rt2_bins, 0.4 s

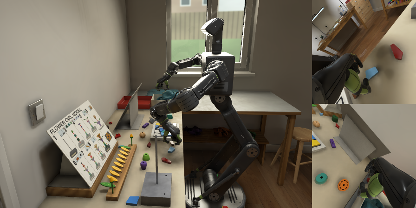R 396 -298 966, 1 0 -100, 95 32 1, 21, tips 16 21 107, 17 72 108, 6 43 74, -10 40 66, -22 39 60. L 292 312 804, 1 -1 -100, 94 -34 1, 23, tips 17 -21 106, 17 -73 107, 7 -43 74, -10 -40 66, -21 -39 60. Base. Camera 249 1473 1438, 11 -94 -31, -99 -11 -2

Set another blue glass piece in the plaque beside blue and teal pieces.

0 128 128 128 128 128 128 198 128 128 128 128 128 128 128 128 128 128 128 128 128 128 128 127 129 126 128 128 126 195 128 128 128 128 128 128 128 128 128 128 128 128 128 128 128 128 128 128
